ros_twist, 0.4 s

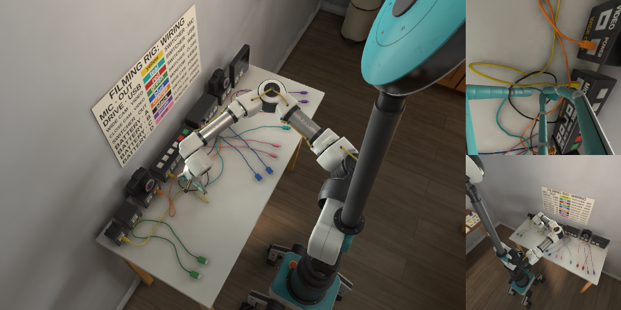R 641 -41 40, 35 -14 -93, 86 -35 38, 14, tips 0 -29 167, 5 1 199, -6 2 199. Base. Camera 146 500 1367, 25 -47 -85, -88 -47 0

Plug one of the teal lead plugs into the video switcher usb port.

twist: {linear: {x: -0.011, y: -0.028, z: 0.036}, angular: {x: -0.01, y: 0.02, z: 0.72}}
gripper: {position: 0.028}
thumb: {thumb_x: 0.000, thumb_y: 0.000, thumb_z: 0.000}
index: {index_x: 0.000, index_y: 0.000, index_z: 0.000}
middle: {middle_x: 0.000, middle_y: 0.000, middle_z: 0.000}
cmd_vel: {linear: {x: 0.000, y: 0.000}, angular: {z: 0.000}}
